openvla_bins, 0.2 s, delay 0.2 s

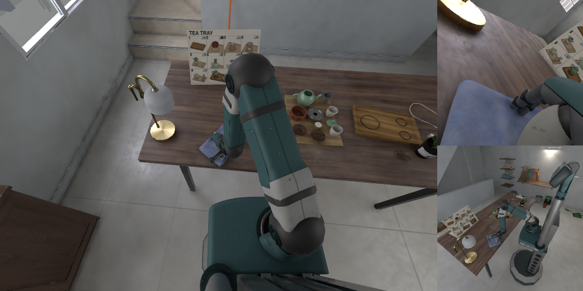R -7 10 944, -3 42 90, -37 -84 38, 95, tips 16 -4 123, 21 105 125, 4 106 125. Base. Head 0 60. Camera 848, 0 -50 -87

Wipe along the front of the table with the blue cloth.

158 132 126 118 140 142 255 128 128 128 128 128 128 128 128 128 128 128 128 128 128
